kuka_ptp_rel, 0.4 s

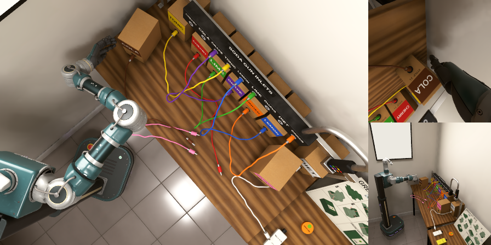R joints 89 24 -108 102 25 -89 11, 625 -92 156, 49 -82 -29, 71 57 -40, 0, tips 56 104 74, 22 115 120, 4 117 124, -14 115 118, -34 108 100. Torso joints 730. Base. Camera 343 -493 1338, 8 2 -100, 33 -94 1

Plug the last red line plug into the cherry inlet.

PTP_REL {A1 -2.26, A2 -7.34, A3 0.07, A4 -17.17, A5 5.77, A6 1.34, A7 -4.97}
